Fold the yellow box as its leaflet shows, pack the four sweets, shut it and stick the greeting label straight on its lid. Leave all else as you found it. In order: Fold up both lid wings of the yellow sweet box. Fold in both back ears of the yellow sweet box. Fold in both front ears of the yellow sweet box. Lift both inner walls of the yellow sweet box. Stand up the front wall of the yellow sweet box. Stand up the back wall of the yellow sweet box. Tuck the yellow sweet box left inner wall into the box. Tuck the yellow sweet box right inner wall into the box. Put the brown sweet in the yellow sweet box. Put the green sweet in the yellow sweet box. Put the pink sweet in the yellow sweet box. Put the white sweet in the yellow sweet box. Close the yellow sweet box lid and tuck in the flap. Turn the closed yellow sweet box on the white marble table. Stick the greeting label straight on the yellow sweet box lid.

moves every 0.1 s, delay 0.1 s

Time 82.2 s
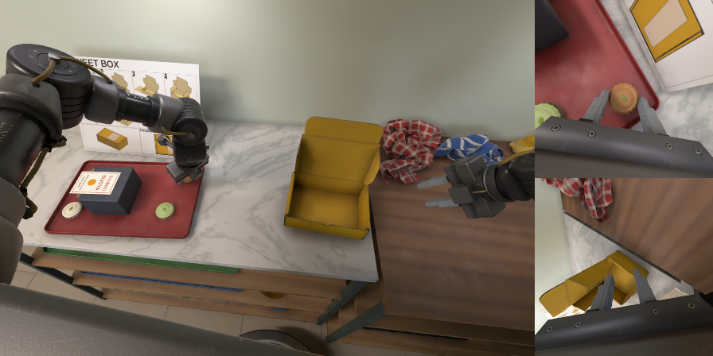C552 R587626332468585541541551424034e650554259 L434665375470591530571500570051e411562340 E511553

L500471500
L500486499
L500498499
hold
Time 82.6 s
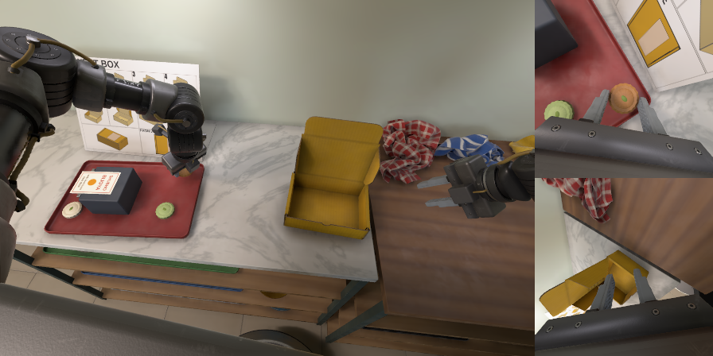C552 R587626332468585541541552425034e650554259 L434656375470591530571500570051e409556340 E511553

hold
hold
hold
L516485494500507500500
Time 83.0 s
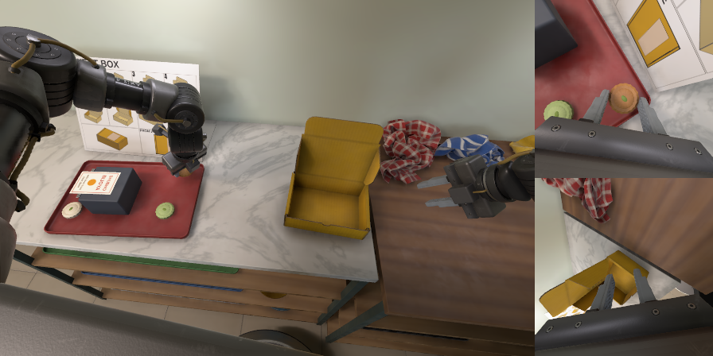C552 R587626332468585541541551424034e650554259 L434656375470591530571500570051e409556339 E511553

L533473489500513500500
L549472484500518500500e524479506
L554483482500520500500e531486507
L556491481500521500500
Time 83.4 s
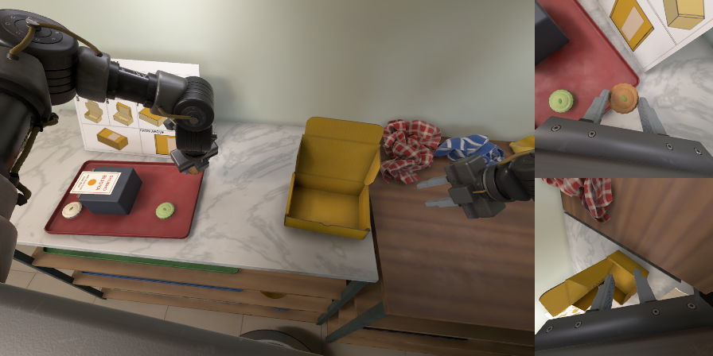C552 R587626332468585541541551424034e650555259 L447648371476591535582500557051e413551341 E511553

L556496481500521500500
L555497481500521500500
L556498481500521500500
L556497481500521500500
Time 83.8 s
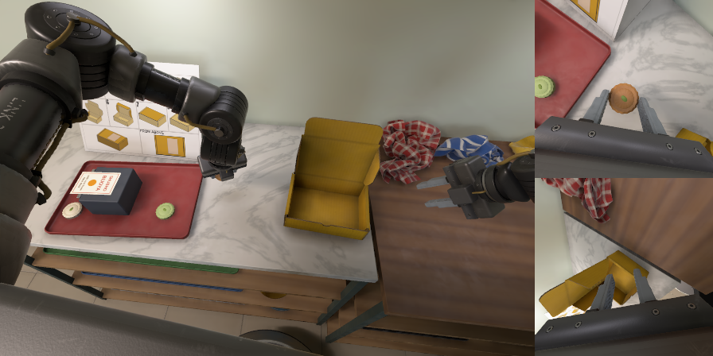C552 R587626332468585541541551424034e650555259 L468646364487590541595500531051e427549343 E511553

L557497480499521500500e539499500
L555497481500520500500e538498498
L555497482500520499500e536498497
L556498482500520499500
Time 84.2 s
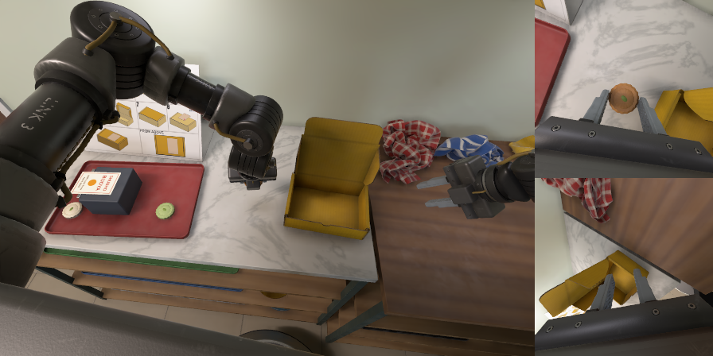C552 R587626332468585541541552424034e650555259 L490645356498590542600501504051e442549343 E511553

L557498483500520499500
L559499486500517500500
L560502490500514500500
L561503494500512500500
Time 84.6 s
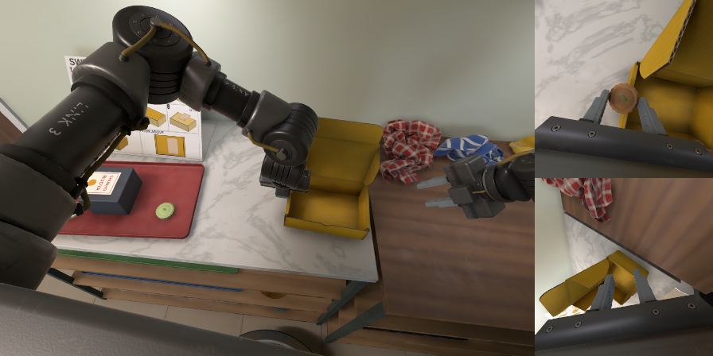C552 R587626332468585541541551424034e650555259 L512645350508591541598500479051e456550340 E511553

L561504496500511499500e542505486
L560505497500510499500
L558507497500509499500
L550516501500508499500
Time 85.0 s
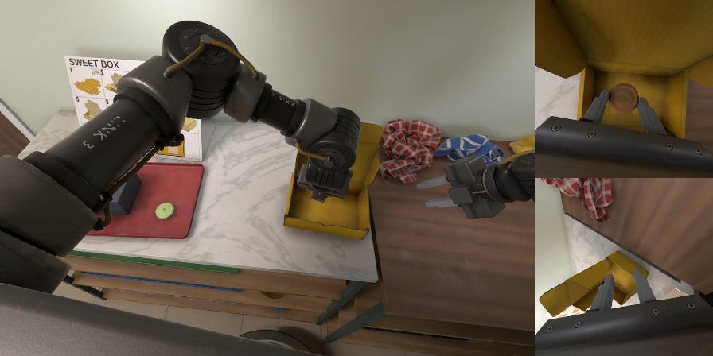C552 R587626332468585541541551424034e650555259 L536647349514591539594500466051e472552335 E511553

L539526506501506499500e528527483
L522535510e515535488
L509537510500501500500e507536491
L500533508500500500500e498534495
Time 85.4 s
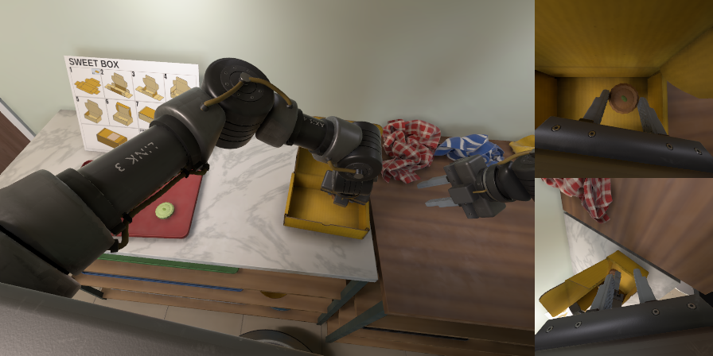C552 R587626332468585541540552424034e650555259 L549657351517591539591500459051e484561328 E511553

L498526504500500500515e497528496
L498516502e496518498
hold
hold
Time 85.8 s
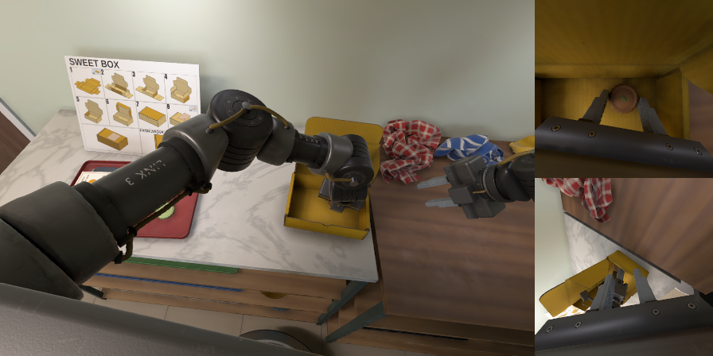C552 R587626332468585541541551424034e650555259 L550666352517591538591500459059e484572326 E511553

hold
hold
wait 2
L499477495
L496456490
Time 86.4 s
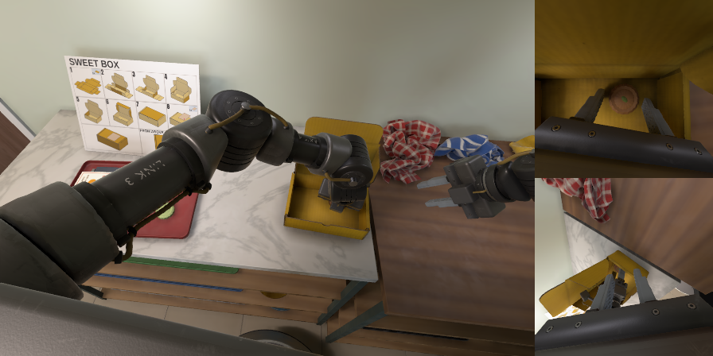C552 R587626332468585541541552424034e650555259 L549666352517591538591500459066e484573326 E511553

L483447488500498500500
L467458489500495500500
L451473495500492500500
L442486501500491500508e460484519
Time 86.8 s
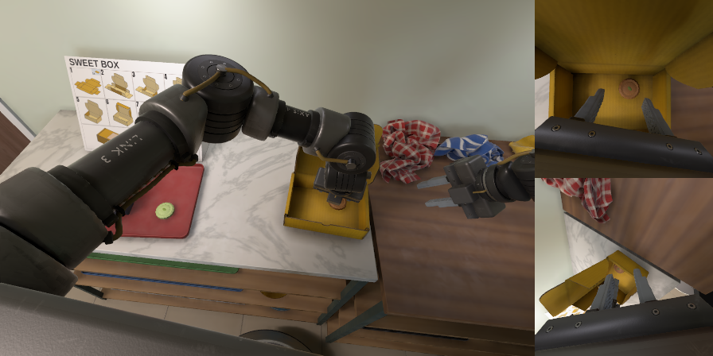C552 R587626332468585541540552425034e650555259 L541648348516590539593500463066e477562332 E511553

L437494505500490500500e460482516
L437496505499490501500e459481516
L436496503499490501500e460480513
L436497501499491501500e460479510
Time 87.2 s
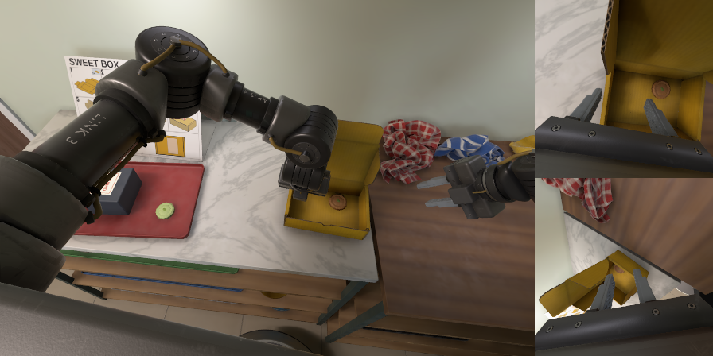C552 R587626332468585541541552424034e650555259 L518645349511591541597500475074e462555339 E511553

L435499499500493500500e456484509
L436500498500495500500e452491508
L436503497500496501500
L436503496499496501500
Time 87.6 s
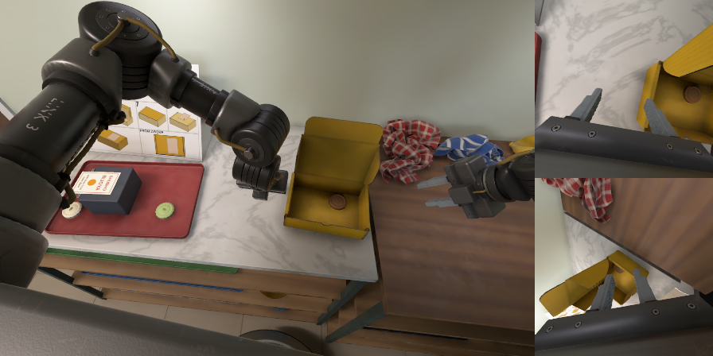C552 R587626332468585541541552424034e650555259 L494645349508590542599499483074e444549342 E511553

L436503495499496500500
L436503495500496500500
L438503495500496500500
L437503496500496501500
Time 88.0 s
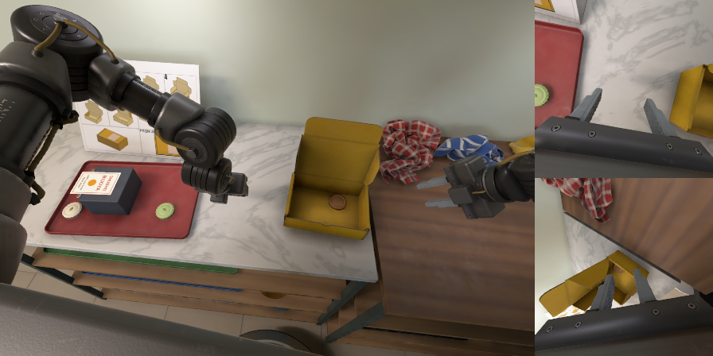C552 R587626332468585541541552424034e650555259 L469646348506590542599499488074e422550342 E511553

L437503496500496501500
L437503496500496500500
L438504496500496500500
L438506496500497500500
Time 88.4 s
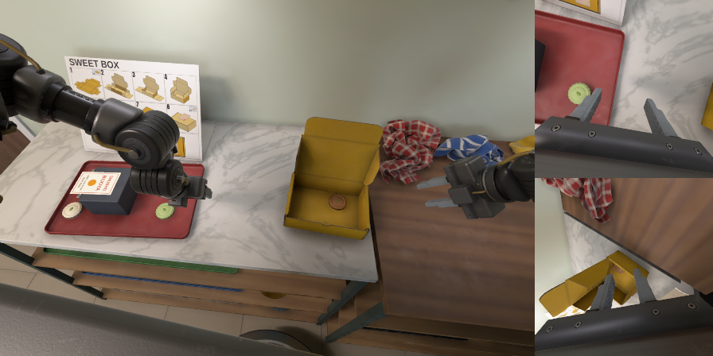C552 R587626332468585541540552424034e650555259 L445647346503591542600500494074e396552335 E511553

L440515495500497500500
L446521496500497500500
L465517498
L484507500
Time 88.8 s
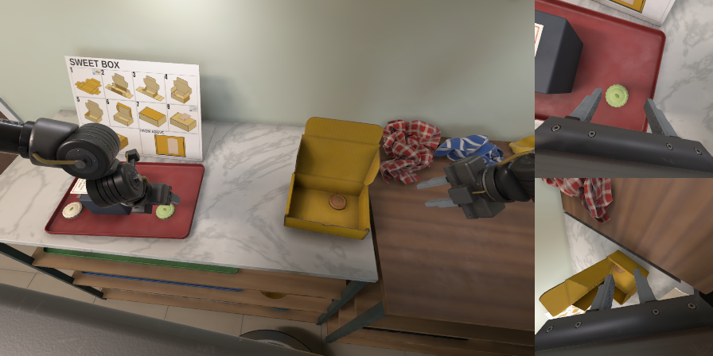C552 R587626332468585541541552425034e650555259 L424653345501591542600500498074e370557317 E511553

hold
hold
hold
hold
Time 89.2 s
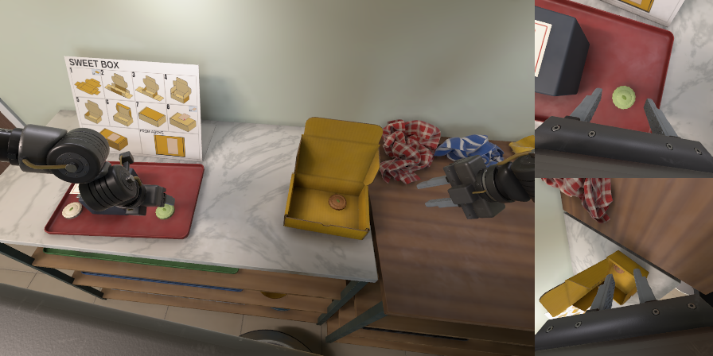C552 R587626332468585541540552424034e650555259 L421654345501591542600500498074e365559313 E511553

hold
R499499500
R499500500 L501500500
hold
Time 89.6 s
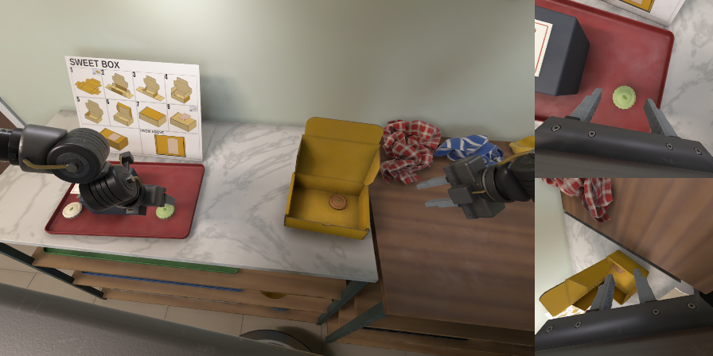C552 R587626332468585541541551424034e650555259 L422654345501591542600500498074e365559313 E511553

hold
hold
L502514499
L504528499e508516505
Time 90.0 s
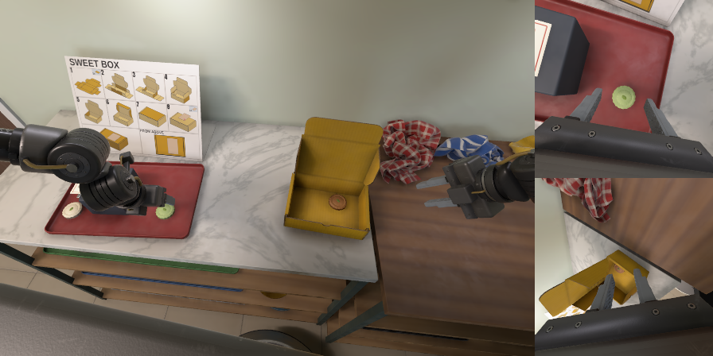C552 R587626332468585541541552424034e650555259 L422654345501591542600500498074e365559313 E511553

L503533499
L502526501
L500515500
hold
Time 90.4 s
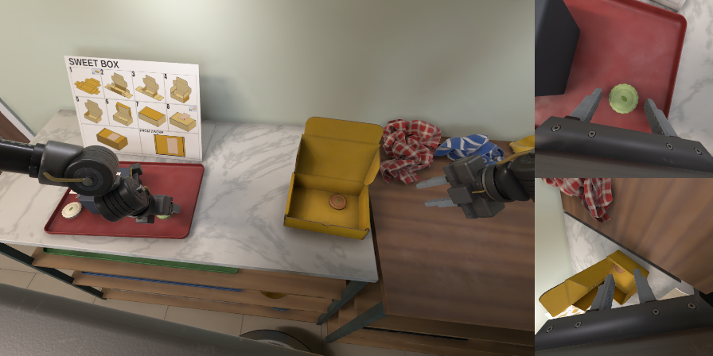C553 R587626332468585541541551424034e650555259 L423665344501591542600500498074e368565314 E511553

hold
L500500499500500500472
hold
hold
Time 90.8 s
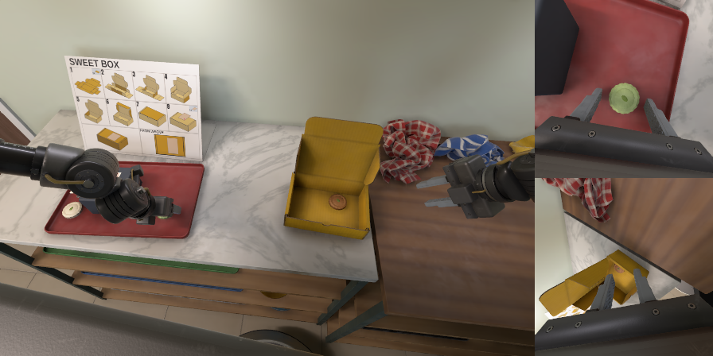C552 R587626332468585541541552424034e650555259 L423666344501591542600500498068e368566314 E511553

hold
hold
hold
L500497500500500500493
L501481500500500500504
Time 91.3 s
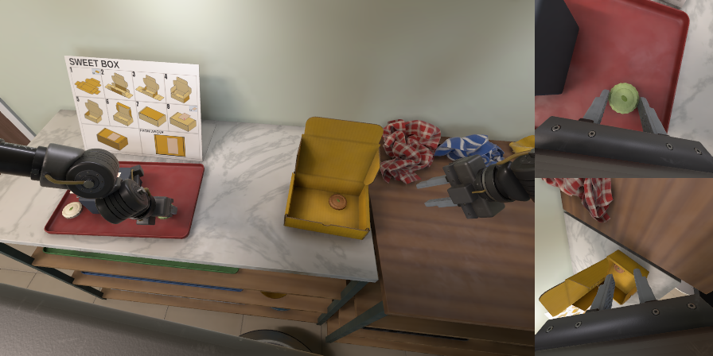C552 R587626332468585541541552424034e650555259 L423666344501591542600500498051e368566314 E511553

L501467501
L500470500
hold
L500497500
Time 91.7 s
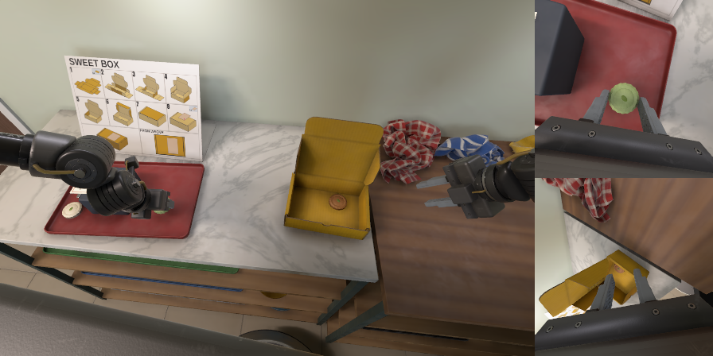C552 R587626332468585541541552424034e650555259 L423657344501591542600500498051e367561314 E511553

L500500501
hold
hold
hold
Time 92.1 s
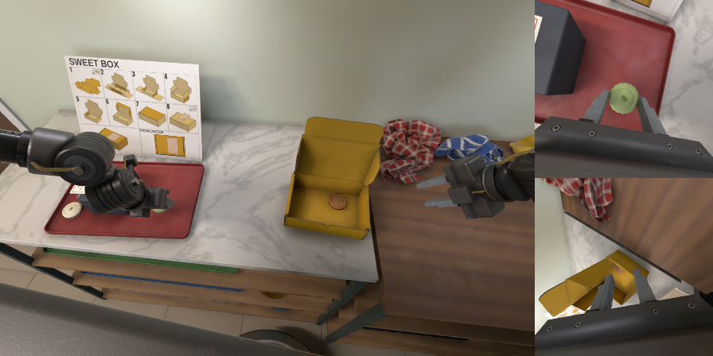C552 R587626332468585541541551424034e650555259 L423656344501591542600500498051e367560314 E511553

hold
hold
R501500500 L501500500
hold
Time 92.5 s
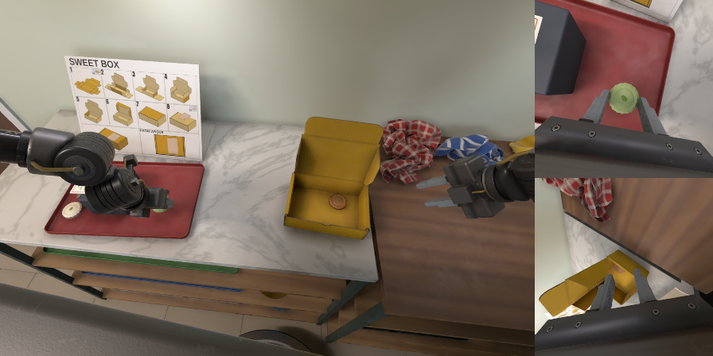C552 R587626332468585541541552424034e650555259 L423656344501591542600500498051e367560314 E511553

hold
hold
L518486501500501500500e518489519
L535473503500502500500e537479535
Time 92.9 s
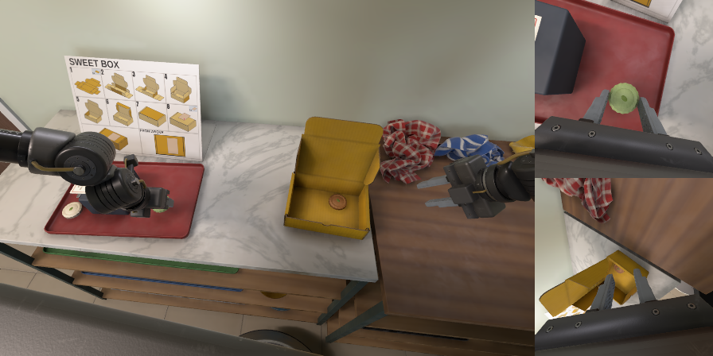C552 R587626332468585541541552424034e650555259 L423656344501591542600500498051e367560315 E511553

L551471505500503500500e556476546
L557482504500503501500
L560491504500503501500
L560495504500503500500
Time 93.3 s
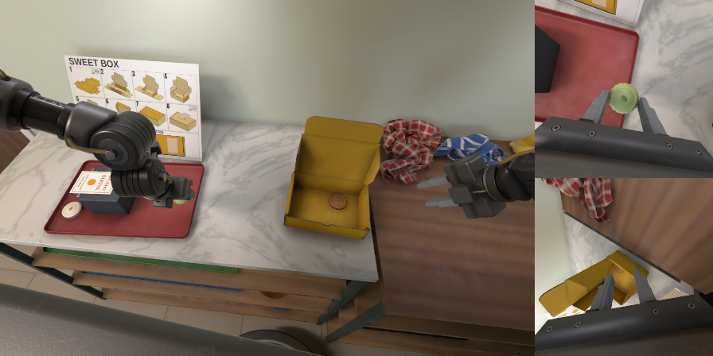C552 R587626332468585541540551424034e650554259 L442647346503591542600500494051e385553329 E511553

L560496504500503500500
L560497503500504500500
L561497503500504500500e565496515
L562497504500504500500e562497511
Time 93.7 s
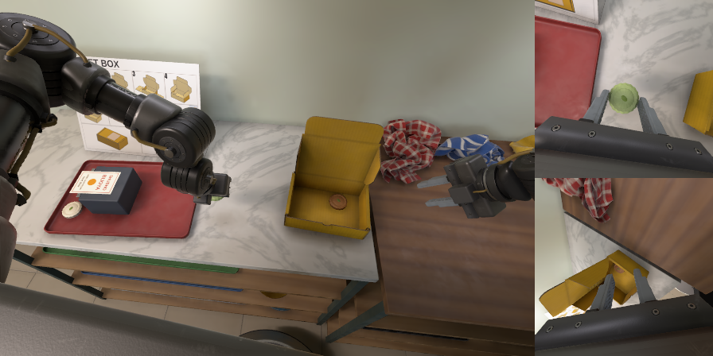C552 R587626332468585541541551424034e650554259 L465646347504591542599500489051e412551340 E511553

L561497504500504500500e559497506
L560497504500504500500e555500503
L560497504500503499500e552500499
L560497503500503499500e551501497
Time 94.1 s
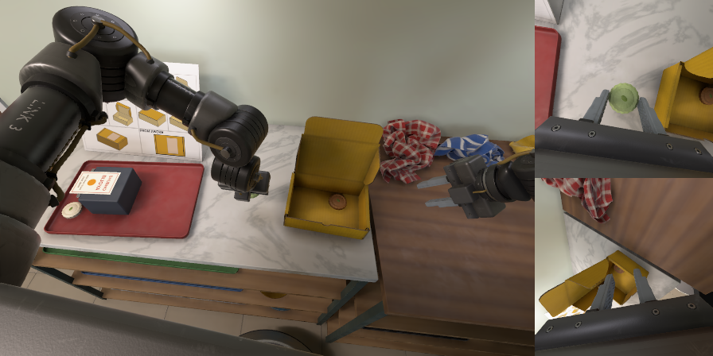C552 R587626332468585541541551424034e650555259 L489645349506591542599501484051e435551343 E511553

L560499503500503499500e549502494
L560501504
L559505504501502500500
L557510504
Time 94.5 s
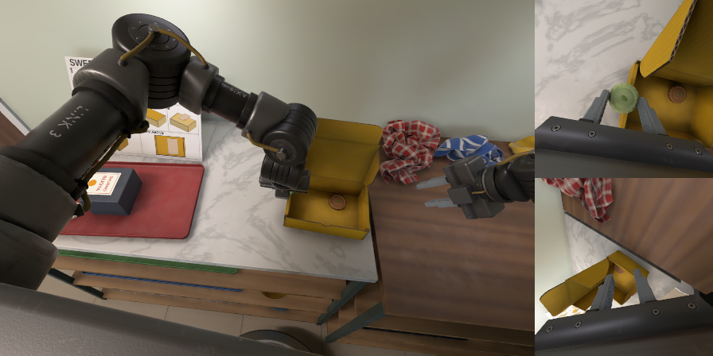C552 R587627332468585541541552424034e650555259 L512645351508591541598500481051e455552341 E511553

L548520507
L536529511
L520536512
L508536511
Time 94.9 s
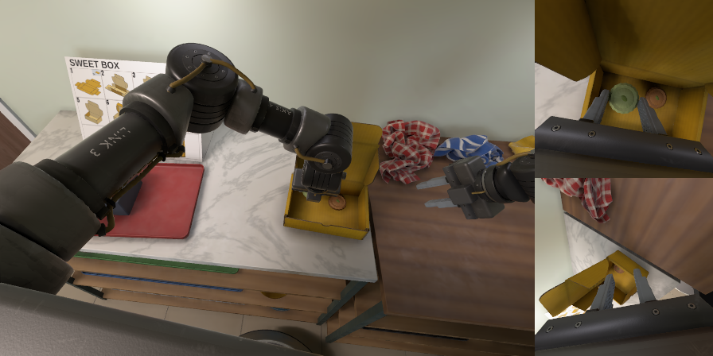C552 R587627332468585541540552424034e649555259 L529654354508591541598501480051e471559335 E511553

L501533507500500499500
L498526504500500499515
L498515502
hold
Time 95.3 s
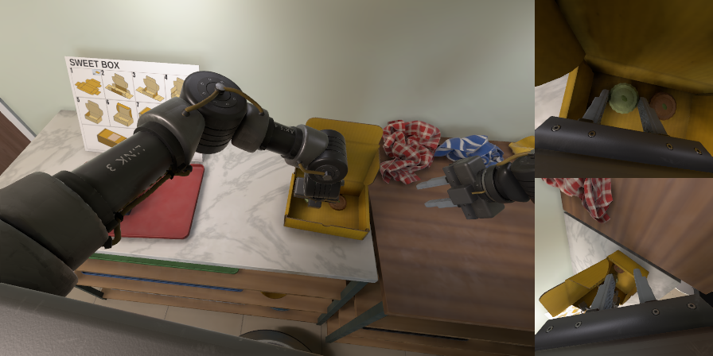C552 R587626332468585541541551424034e650555259 L531665356508591541598500481059e474569333 E511553

hold
L499500500
R500500500
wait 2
L499477495
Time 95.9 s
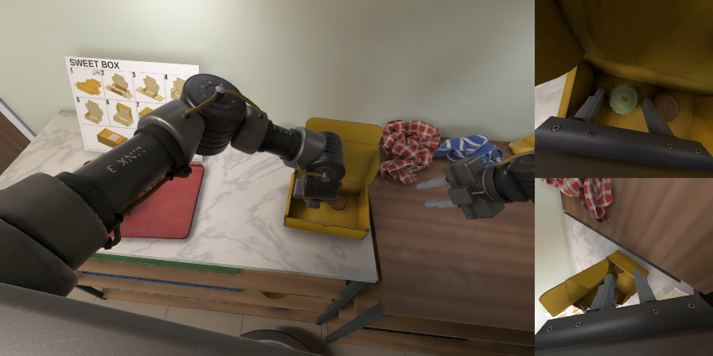C552 R587627332468585541541552424034e650555259 L531666356509591541598500480066e473570333 E511553

L496456490e495466508
L484447487499500501500
L470456486497500501500
L454470490495500502500
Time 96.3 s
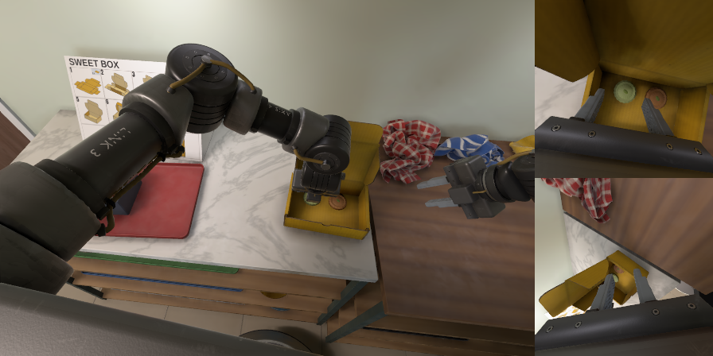C552 R587626332468585541540552424034e650555259 L527651352508591541598500480066e471560335 E511553

L444482496494501501500
L438491501494503502500
L437494504496506501500
L438496506498509501500e432491507
